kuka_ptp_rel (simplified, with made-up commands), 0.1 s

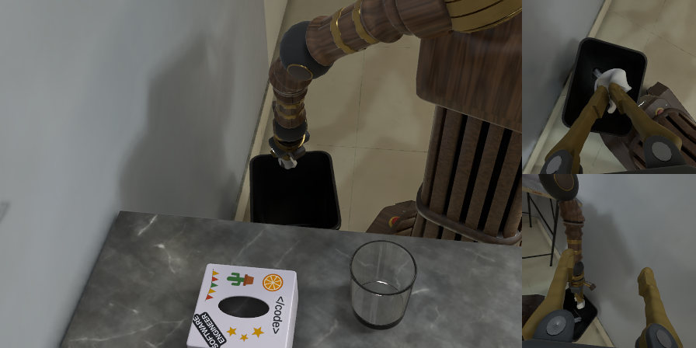R joints 102 49 38 133 -68 32 126, 375 -52 886, 40 89 -23, 91 -35 24, 100. L joints 58 -1 25 44 115 -7 26, 460 59 451, 31 -38 -87, -43 -87 23, 1. Torso joints 333. Camera -148 903 1462, 44 -53 -72, -81 -58 -7

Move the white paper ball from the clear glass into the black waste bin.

R: PTP_REL {A1 0.19, A2 0.04, A3 0.01, A4 0.11, A5 0.15, A6 -0.08, A7 -0.03}
L: PTP_REL {A1 0.39, A2 -0.17, A3 -0.77, A4 0.40, A5 0.80, A6 -0.32, A7 -0.01}
L: GRIP(0.0)
SET_torso({t1 -8.6})
